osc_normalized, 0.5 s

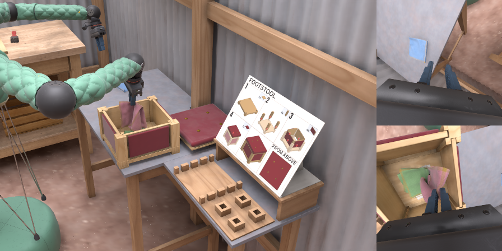R 637 -396 203, 0 24 -97, 5 97 24, 8. L 754 341 170, 0 -43 -90, -17 89 -42, 30. Base. Camera 44 -1941 1103, 42 74 -53, 87 -49 1

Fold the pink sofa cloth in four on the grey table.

[-0.003, 0.007, -0.017, 0.006, -0.001, 0.000, 0.91, 0.002, 0.001, -0.002, 0.000, 0.000, 0.000, 0.45, 0.000, 0.000, 0.000]
